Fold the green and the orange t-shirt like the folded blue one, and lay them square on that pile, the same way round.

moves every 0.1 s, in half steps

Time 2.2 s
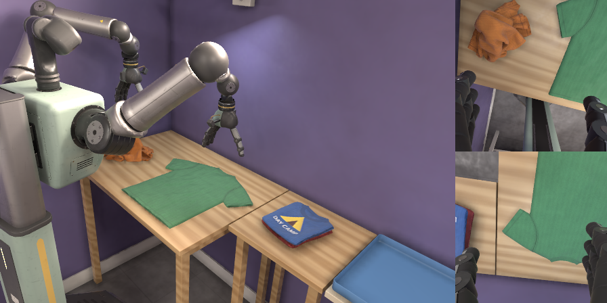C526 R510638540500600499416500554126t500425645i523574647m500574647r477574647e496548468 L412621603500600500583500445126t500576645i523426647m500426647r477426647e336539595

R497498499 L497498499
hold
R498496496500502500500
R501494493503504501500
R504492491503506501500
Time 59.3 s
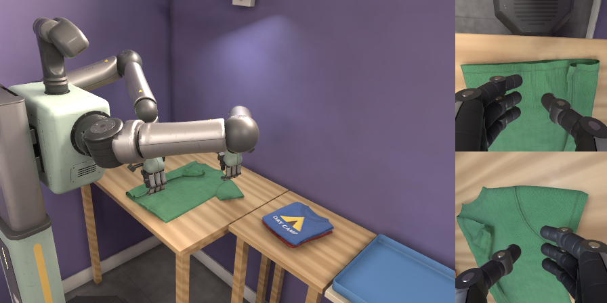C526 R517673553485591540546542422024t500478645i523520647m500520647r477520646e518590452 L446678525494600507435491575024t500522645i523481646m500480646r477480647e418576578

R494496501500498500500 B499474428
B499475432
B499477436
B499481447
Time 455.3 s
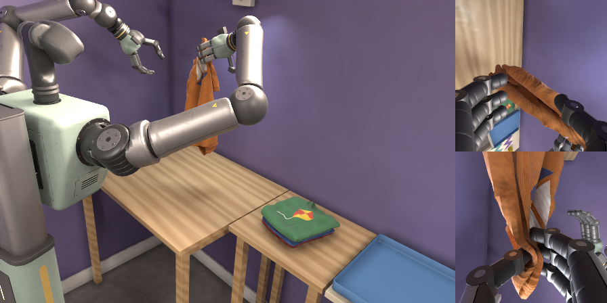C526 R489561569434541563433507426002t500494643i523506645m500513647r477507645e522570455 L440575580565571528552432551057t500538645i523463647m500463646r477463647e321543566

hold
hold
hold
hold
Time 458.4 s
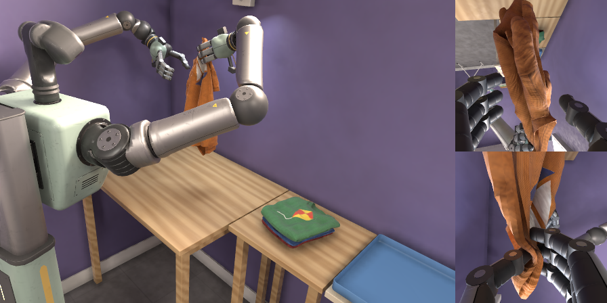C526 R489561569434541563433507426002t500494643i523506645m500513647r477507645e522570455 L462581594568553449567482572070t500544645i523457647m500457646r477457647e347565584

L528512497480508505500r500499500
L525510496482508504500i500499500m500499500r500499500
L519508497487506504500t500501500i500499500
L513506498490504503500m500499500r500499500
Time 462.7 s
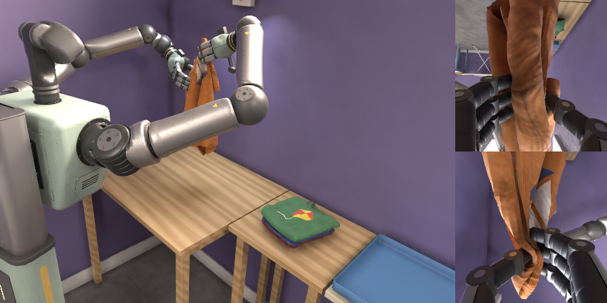C526 R489561569434541563433507426002t500494643i523506645m500513647r477507645e522570455 L478589582561547437573497568034t500524643i523473646m500473646r477472646e364572584

Lt500491498i500506499m500506499r500507499
Lt500496500i500504500m500504500r500505500
Li500504500m500504500
Lt500501502i500502501
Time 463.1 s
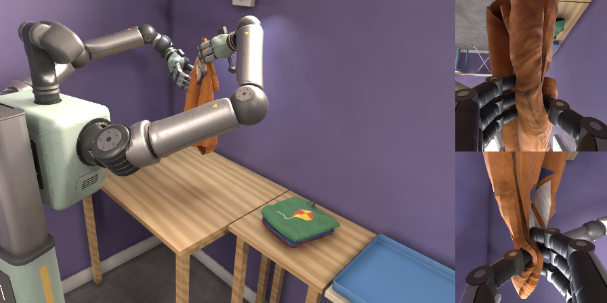C526 R489561569434541563433507426002t500494643i523506645m500513647r477507645e522570455 L478589582561547437573497568023t500518642i523478645m500478645r477477645e364572584

Lt500497500i500504500m500504500r500504500
hold
Lt500492498i500506499m500505499r500505499
Lt500492498i500505499m500505499r500505499
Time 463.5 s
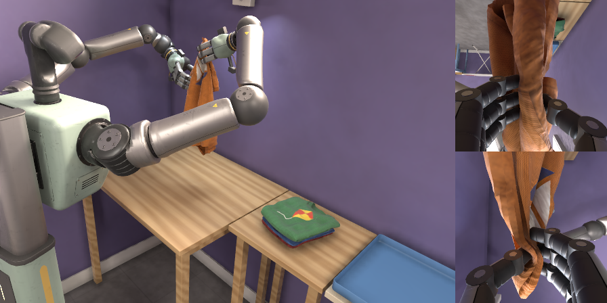C526 R489561569434541563433507426002t500494643i523506645m500513647r477507645e522570455 L478589582561547437573497568015t500515642i523482645m500482645r477481645e364572584

Lt500493498i500505499m500505499r500505499
Lt500494498i500505499m500505499r500505499
Lt500495499m500504500r500504500
Lt500496499i500504500m500504500r500504500
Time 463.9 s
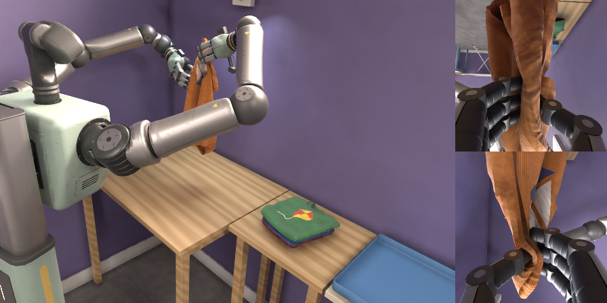C526 R489561569434541563433507426002t500494643i523506645m500513647r477507645e522570455 L478589582561547437573497568004t500508640i523487644m500487644r477487644e364572584

Lt500496500i500503500m500503500r500503500
Li500503500m500504500r500503500
Lt500496500i500503500r500503500
Lt500496499i500503500m500505499r500503500
Lt500495498i500503499r500503499
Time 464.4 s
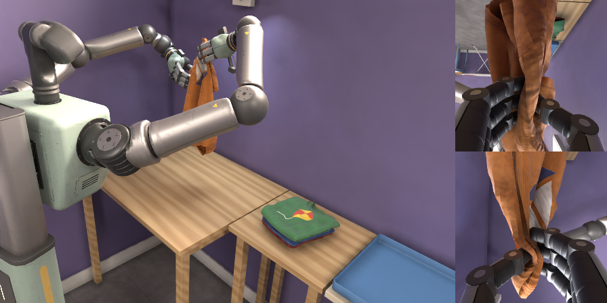C526 R489561569434541563433507426002t500494643i523506645m500513647r477507645e522570455 L478589582561547437573497568001t500507641i523491645m500488646r477490645e364572584

Lt500494498i500503500m500506499r500503500
hold
Li500502500m500507498r500502500
Lt500494497i500502499m500508497r500503499
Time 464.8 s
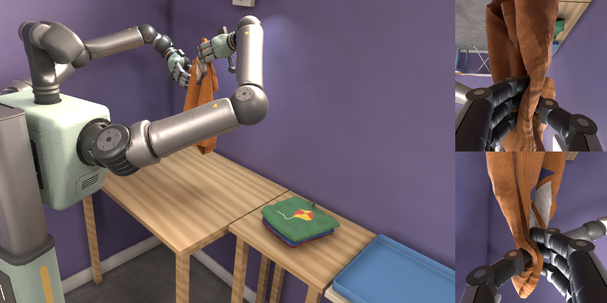C526 R489561569434541563433507426002t500494643i523506645m500513647r477507645e522570455 L478589582561547437573497568001t500506642i523493644m500487646r477493645e364572584

Lt500493497i500502499
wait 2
Li500501500
hold
Lm500509497
hold
Li500501500
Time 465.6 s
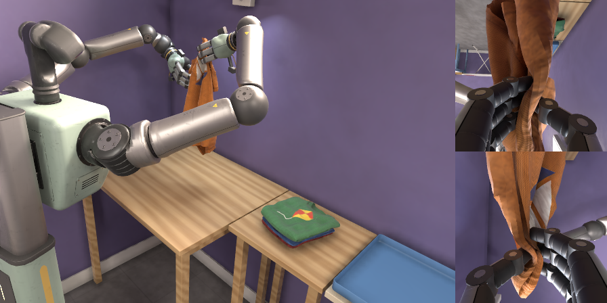C526 R489561569434541563433507426002t500494643i523506645m500513647r477507645e522570455 L478589582561547437573497568001t500506642i523495644m500487646r477494644e364572584

R496498497499500498500
R499500498500502496500 L493496499504496503500
R499502498500502491500 L491492500508494503500r500502500
R499502498499502489500 L489490501510492502500
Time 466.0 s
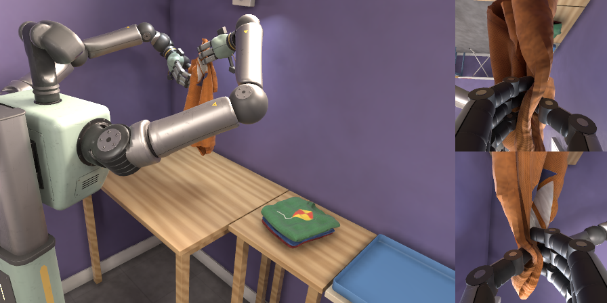C526 R489562569437544564433509427002t500494643i523506645m500513647r477507645e522569454 L477589582563550440571495570001t500506642i523496644m500487646r477494644e363570583

R498502501498504487500r500498499 L487488502511490504500
R501506502497504486500 L487488504513488504500t500493497
R502506499496504482500 L485488505516486505500
R504506498496504479500 L484486504519484506500
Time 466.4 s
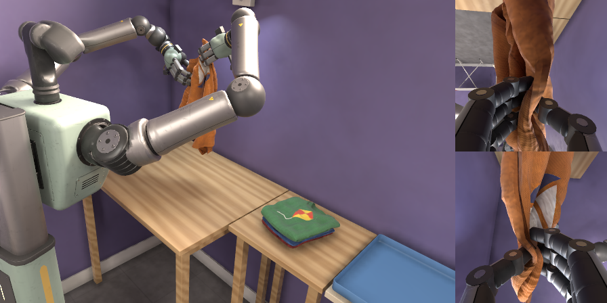C526 R491563569444552564432516428002t500494643i523506645m500513647r477507645e519565455 L475587584566558452564490576001t500506642i523496644m500487646r477495644e358566583

R502506499498506479500 L483484502520484508500i500501500
R503508501496506478500 L484482504520482508500m500510497
R504510500496506478500 L482482504521482507500t500492496
R505510502496506475500 L480482505524480508500
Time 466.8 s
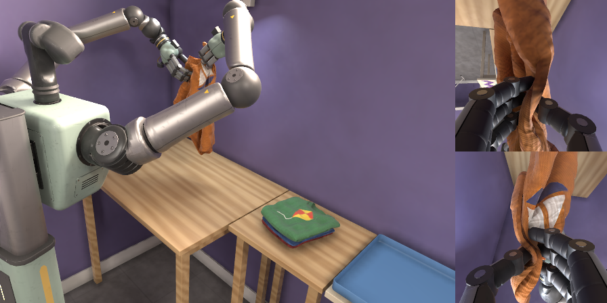C526 R492566570456562565432525431002t500494643i523506645m500513647r477507645e516559455 L472584585567568471554481582000t500506642i523496644m500487647r477495644e354559580

R504510500496508473500 L480482505524480508500
R502508499496508475500 L482482504522480509500r500502499
R503510501496506475500 L484482504524480508500
R505510502496506475500 L484484504525480510500
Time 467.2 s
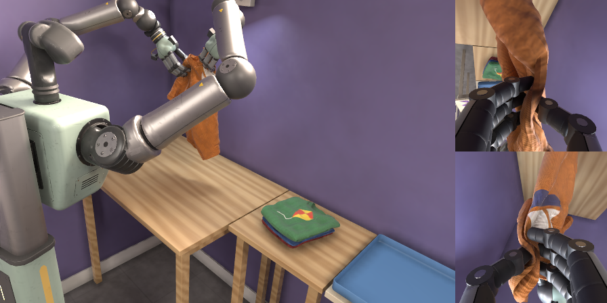C526 R494569570472570565435536433002t500494643i523505645m500513647r477506644e513554456 L469580587565576494543469585000t500506642i523496644m500488647r477495644e351551575

R504510500496506475500r500498500 L482484504522480509500
R504510500496506475500 L484482504522480509500
R503508501496508478500 L484484504521480507500
R503510501496508478500m500490497 L484486504521482507500
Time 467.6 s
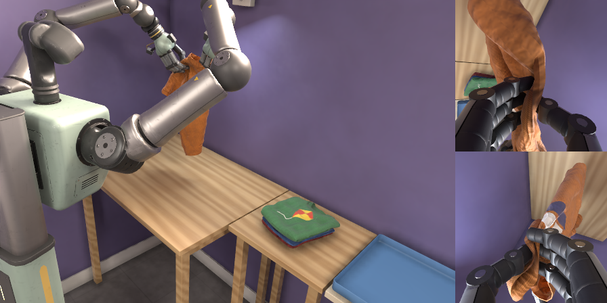C526 R496572571488576564439545435002t500494643i523504644m500513647r477505645e510550457 L466578589559579516533458584000t500506643i523496644m500488647r477495644e352544569

R503508501496506479500t500508497i500499500e483480506 L485486505519484506500
R503506501497504481500e485482505 L488488504517486507500
R502506499498504483500t500508496 L488490504514486506500t500492496
R502506499497504486500t500508496i500499500m500489496r500498500 L489490501513488504500
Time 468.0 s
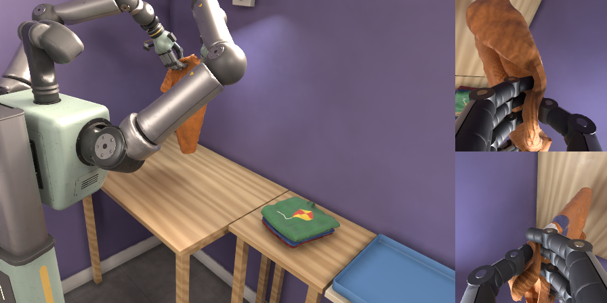C526 R497573571501578563443552436002t500495643i523503644m500514648r477505645e507546458 L464576590553579532526449582000t500506643i523496644m500488647r477494645e354539563

R502504499497504490500 L487492502511492504500
R500504500498502492500 L490492503508494503500
R499502498499502494500t500509496i500499500m500488496 L492496502
L494496501503496501500
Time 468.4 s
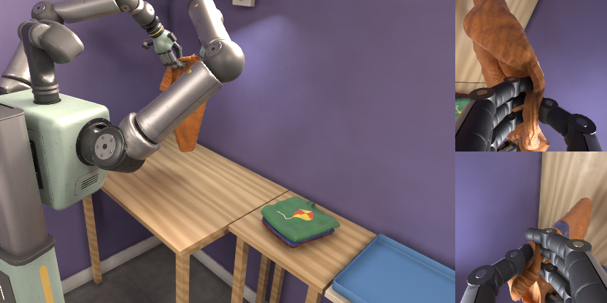C526 R498574571505578562445555437002t500495643i523502644m500514648r477504645e505545459 L463575590550578538524446580000t500506643i523496644m500488647r477494645e355537560

Lr500503499
R499500498
L494498501
Ri500499500
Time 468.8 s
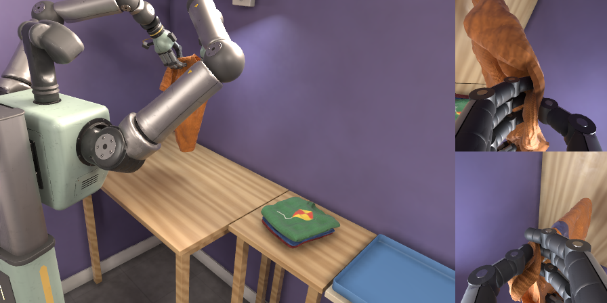C526 R498574572506578562445555437002t500495643i523502644m500514648r477504645e505545459 L463575590550578539524445580000t500506643i523496644m500488647r477493645e356537560

hold
R498498496
Rm500487496
hold
Rr500498500
Rt500510495r500498499
hold
Rm500487495
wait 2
R497500499
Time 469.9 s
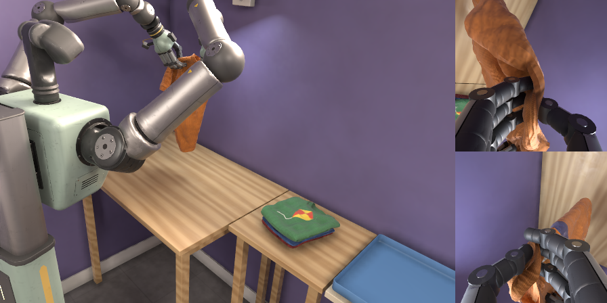C526 R498574571506578562445555437002t500494644i523501644m500514649r477504644e505545459 L463575590550578539524445580000t500506643i523496644m500488647r477493645e355537560

R494500501t500507497i500501501m500489496r500500501
R492498502t500498499i500507501m500495497r500505501
R491498500t500496501i500507502m500495498r500505502
R493498499t500491501i500510502m500499498r500508502
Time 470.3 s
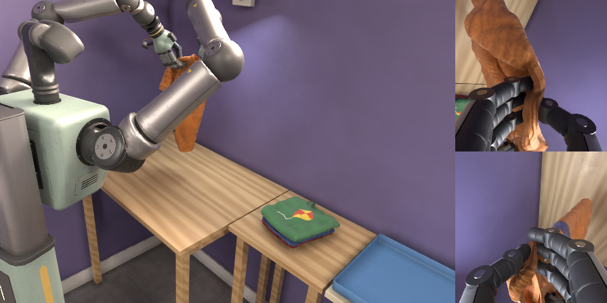C526 R497575572506578562445555437004t500491644i523507645m500512648r477507645e505545459 L463575591550578539524445580000t500506643i523496644m500488647r477494645e355537560

Rt500489501i500510501m500503498r500512502
Rt500489501i500508501m500505499r500512502
Rt500494500m500504500r500507500 Li500501500
Rt500499500r500501500
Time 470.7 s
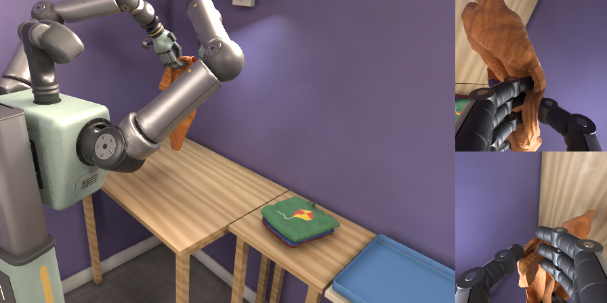C526 R497574572506578562445554437017t500481645i523515647m500516646r477518647e505545459 L463575591550578539524445580000t500506643i523496644m500488647r477495644e355537560

Rt500499499i500503500m500502500r500499499
Rt500499500i500503500m500502500r500501500 Lm500510497
Rm500502500r500501500
hold
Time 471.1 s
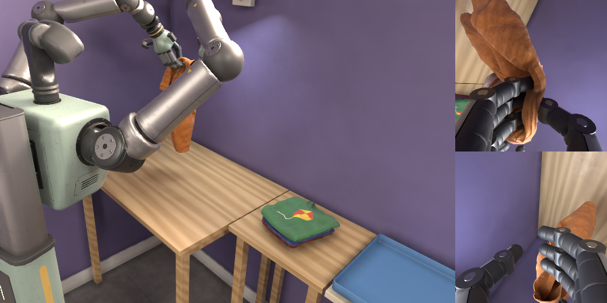C526 R497574572506578562445554437019t500481645i523518647m500518646r477518647e505545459 L463575591550578538524445580000t500506643i523497644m500488647r477496644e355537560

Rt500498500i500502500m500502500r500501500 Lt500491496
Rt500496500i500503500m500503500r500503500
hold
hold
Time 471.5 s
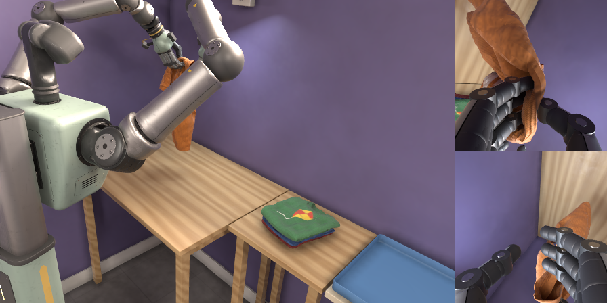C526 R497574572506578562445554437025t500478645i523520647m500520646r477520647e505545459 L463575591550578538524445580000t500505643i523497644m500488647r477496644e355537560

Ri500501500m500501500 Li500501500
Rt500497500i500503500m500503500r500503500
Lm500511496r500502499
hold
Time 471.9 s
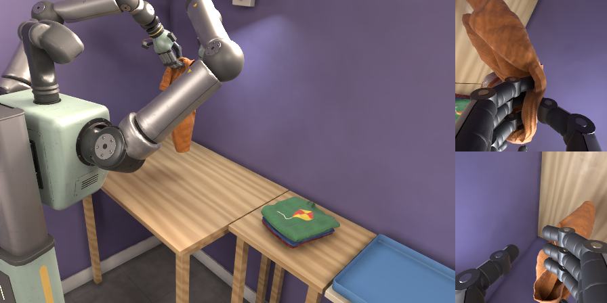C526 R497574572506578562445554437030t500475645i523523647m500523647r477523647e505545459 L463575591550578538524445580000t500505643i523497644m500488647r477496644e355537560

hold
Rt500497500i500503500m500503500r500503500
Ri500503500m500503500r500503500
hold
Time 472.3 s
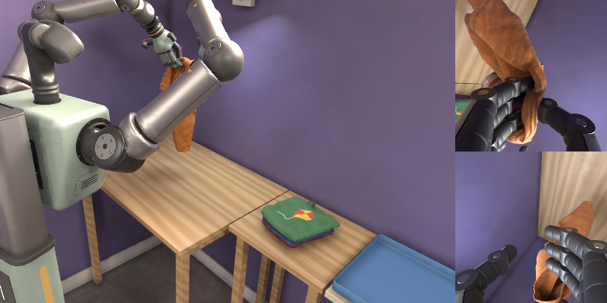C526 R497574572506578562445554437035t500473645i523525647m500525647r477526647e505545459 L463575591550578538524445580000t500505643i523497644m500488647r477496644e355537560

hold
hold
Rt500499500i500501500m500501500r500501500
Rt500497500i500503500m500503500r500503500
